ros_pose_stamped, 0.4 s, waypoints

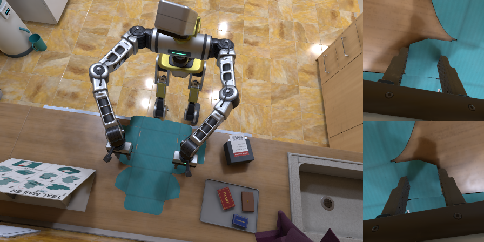R 631 -199 25, 24 7 -97, -3 -100 -8, 45. L 640 95 24, 24 -8 -97, -3 -100 7, 46. Base. Camera 836 63 1120, -37 0 -93, -14 99 5
right_pose: {position: {x: 0.6309, y: -0.1992, z: 0.0253}, orientation: {x: -0.992, y: 0.022, z: -0.122, w: 0.036}}
right_gripper: {position: 0.0455}
left_pose: {position: {x: 0.6400, y: 0.0949, z: 0.0242}, orientation: {x: 0.992, y: -0.012, z: 0.120, w: 0.039}}
left_gripper: {position: 0.0463}
base: {forward: 0.0000, left: 0.0000, turn_left: 0.000}

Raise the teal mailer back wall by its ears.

right_pose: {position: {x: 0.6309, y: -0.1800, z: 0.0649}, orientation: {x: -0.989, y: 0.028, z: -0.123, w: 0.077}}
right_gripper: {position: 0.0447}
left_pose: {position: {x: 0.6392, y: 0.0758, z: 0.0636}, orientation: {x: 0.990, y: -0.006, z: 0.119, w: 0.080}}
left_gripper: {position: 0.0455}
